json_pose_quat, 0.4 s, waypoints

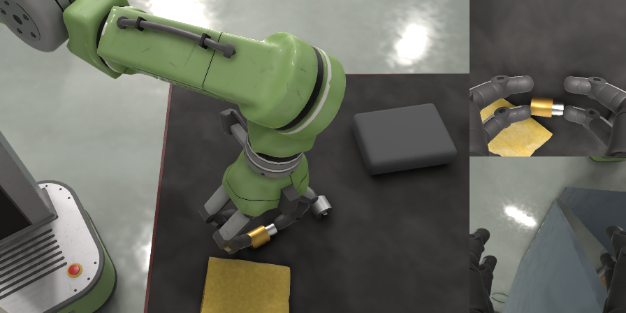R 499 -628 162, 0 0 -100, 0 100 0, 126, tips 18 -74 147, 18 74 147, -18 74 147, -18 -74 147. L 652 446 9, -2 -13 -99, 1 99 -13, 29, tips 18 23 130, 18 -22 129, -18 -26 130, -18 26 130. Camera 884 293 590, -48 27 -84, 52 86 -2
{"right": {"position": [0.499, -0.628, 0.162], "rotation": [0.001, 0.000, -1.000, -0.001], "gripper": 0.126, "thumb": [0.018, -0.074, 0.147], "index": [0.018, 0.074, 0.147], "middle": [-0.018, 0.074, 0.147], "ring": [-0.018, -0.074, 0.147]}, "left": {"position": [0.652, 0.446, 0.009], "rotation": [0.009, -0.005, -0.998, 0.063], "gripper": 0.029, "thumb": [0.018, 0.023, 0.130], "index": [0.018, -0.022, 0.129], "middle": [-0.018, -0.026, 0.130], "ring": [-0.018, 0.026, 0.130]}}

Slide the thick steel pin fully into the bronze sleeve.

{"right": {"position": [0.499, -0.629, 0.162], "rotation": [0.001, 0.000, -1.000, 0.000]}, "left": {"position": [0.651, 0.440, 0.006], "rotation": [0.010, -0.005, -0.998, 0.063], "gripper": 0.046, "thumb": [0.018, 0.032, 0.131], "index": [0.018, -0.031, 0.131], "middle": [-0.018, -0.031, 0.130], "ring": [-0.018, 0.031, 0.130]}}
